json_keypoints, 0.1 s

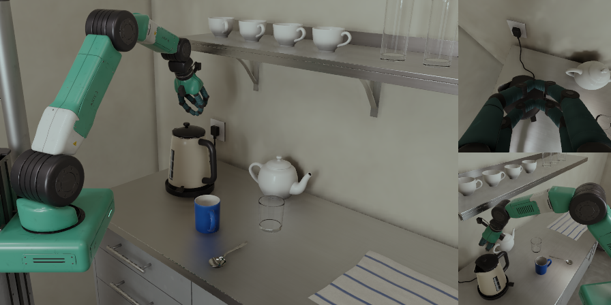R 365 601 305, 23 45 -87, 89 -45 0, 0, tips 18 -6 146, 18 6 147, -18 7 146, -18 -6 146. Camera 440 -973 736, 2 94 -35, 100 -2 1
{"arm": {"points": [337.3, 547.2, 408.4, 355.9, 605.2, 304.5, 373.8, 596.1, 304.6], "thumb": [18.4, -6.4, 146.4], "index": [18.4, 6.1, 146.8], "middle": [-18.4, 7.0, 146.0], "ring": [-18.4, -5.7, 146.2]}}

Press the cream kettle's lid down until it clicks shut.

{"arm": {"points": [319.2, 569.7, 392.5, 334.1, 626.8, 287.5, 352.3, 618.5, 287.5], "thumb": [18.4, -2.5, 145.1], "index": [18.4, 2.1, 144.8], "middle": [-18.4, 3.0, 144.3], "ring": [-18.4, -1.6, 144.7]}}
